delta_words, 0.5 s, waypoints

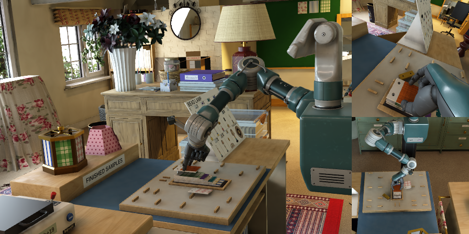R 12 508 1499, -36 92 15, 38 0 92, 23, tips 15 23 124, 15 76 125, 6 45 63, -10 43 57, -22 42 51. Camera 597, -1 21 98, 100 6 0

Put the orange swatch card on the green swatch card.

R down 7 close 15t500507499i500494499m500500499r500500499l501500502
